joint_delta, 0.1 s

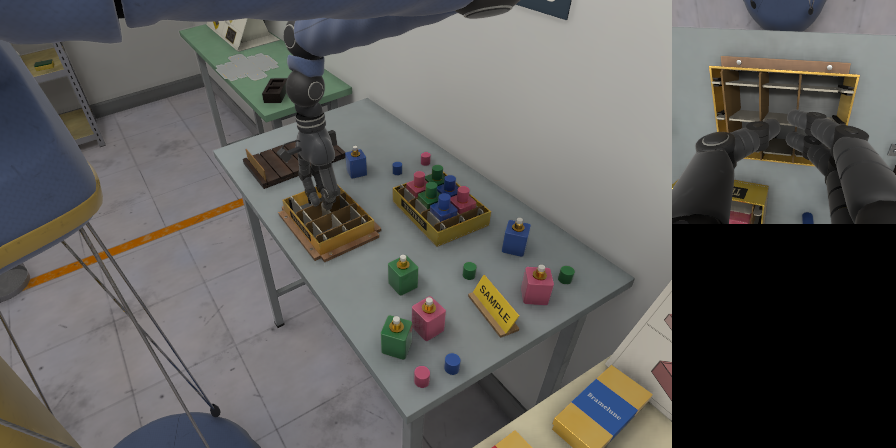R joints 81 23 -114 107 -71 -15 99, 607 -67 67, -3 -8 -100, 27 96 -8, 7, tips 0 -16 176, 15 13 177, -15 14 177. Torso joints 889. Base. Camera 39 -762 748, 50 58 -65, 71 -70 -8

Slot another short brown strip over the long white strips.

R503499501504498502489506t500499500i500505502m500505502 B500500500
